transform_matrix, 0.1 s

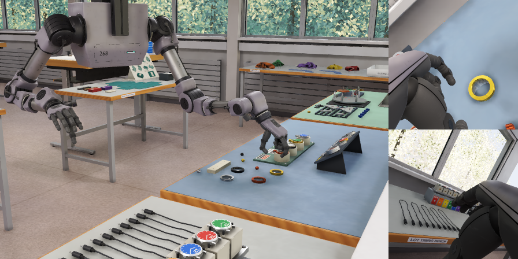R 363 -300 190, 61 13 -78, 79 -16 59, 96, tips 15 -12 123, 26 105 124, 5 106 125, -16 106 122, -40 102 103. L 605 395 59, 0 0 -100, -94 -35 0, 36, tips 15 -11 114, 24 -81 115, 5 -44 74, -11 -40 66, -27 -38 59. Base. Camera 1738 -786 563, -79 56 -24, 58 82 1
right matrix: 0.047 0.792 0.608 0.363 0.979 -0.157 0.129 -0.300 0.198 0.589 -0.783 0.190; gripper: 0.096; thumb: 0.015 -0.012 0.123; index: 0.026 0.105 0.124; middle: 0.005 0.106 0.125; ring: -0.016 0.106 0.122; little: -0.040 0.102 0.103
left matrix: 0.354 -0.935 0.002 0.605 -0.935 -0.354 0.000 0.395 0.001 -0.002 -1.000 0.059; gripper: 0.036; thumb: 0.015 -0.011 0.114; index: 0.024 -0.081 0.115; middle: 0.005 -0.044 0.074; ring: -0.011 -0.040 0.066; little: -0.027 -0.038 0.059
base: 0.000 0.000 0.000

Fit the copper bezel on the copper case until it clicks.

right matrix: 0.045 0.793 0.608 0.363 0.979 -0.156 0.131 -0.300 0.199 0.589 -0.783 0.190
left matrix: 0.229 -0.973 0.002 0.632 -0.973 -0.229 0.000 0.342 0.001 -0.002 -1.000 0.059; index: 0.023 -0.081 0.115; ring: -0.011 -0.040 0.065
